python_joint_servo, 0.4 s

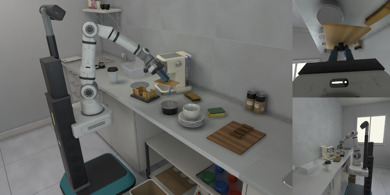R joints 26 4 122 -67 33 96, 469 -323 213, 27 -69 -67, 93 36 1, 23. Torso joints 389. Base. Camera -472 -1466 758, 51 75 -41, 81 -58 -6
arm.servo_j([0.453, 0.078, 2.137, -1.176, 0.572, 1.669])
arm.gripper.move(0.023)
torso.move(0.389)
base.move(0.000, 0.000, 0.000)

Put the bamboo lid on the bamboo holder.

arm.servo_j([0.184, 0.010, 2.218, -1.131, 0.747, 1.811])
arm.gripper.move(0.000)
